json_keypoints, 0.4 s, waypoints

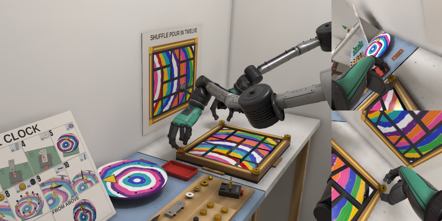R 592 -215 62, 3 1 -100, 98 20 3, 35, tips 15 21 124, 24 72 126, 6 72 125, -10 40 66, -21 40 60. L 598 124 63, 1 3 -100, -22 -98 -3, 35, tips 15 -22 124, 24 -72 125, 6 -72 125, -10 -40 67, -21 -39 60. Base. Camera 7 1138 574, 51 -80 -32, -84 -55 1
{"right": {"points": [588.6, -215.8, 181.7, 564.9, -220.1, 61.0, 619.1, -209.1, 62.6], "thumb": [15.0, 21.3, 124.5], "index": [23.9, 71.6, 125.8], "middle": [6.2, 71.6, 125.3], "ring": [-10.2, 40.1, 65.7], "little": [-21.2, 39.6, 59.6]}, "left": {"points": [597.0, 120.9, 182.6, 591.9, 97.6, 61.8, 604.0, 151.2, 63.5], "thumb": [15.2, -21.7, 124.1], "index": [23.6, -71.8, 125.2], "middle": [5.9, -71.6, 125.1], "ring": [-9.8, -40.2, 66.5], "little": [-21.4, -39.4, 59.6]}, "base": [0.0, 0.0, 0.000]}

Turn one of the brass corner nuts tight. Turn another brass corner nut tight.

{"right": {"points": [588.1, -218.0, 166.0, 564.4, -222.1, 45.3, 618.6, -211.6, 46.9], "thumb": [15.1, 21.4, 124.5], "ring": [-10.2, 40.0, 65.7], "little": [-20.9, 39.6, 59.7]}, "left": {"points": [597.4, 119.7, 165.1, 592.7, 95.6, 44.5, 604.8, 149.4, 45.9], "thumb": [15.3, -21.2, 124.3], "index": [23.7, -71.3, 125.3], "middle": [5.9, -71.4, 125.2], "ring": [-9.9, -40.6, 66.4], "little": [-21.0, -39.6, 59.7]}, "base": [0.1, 0.1, 0.000]}
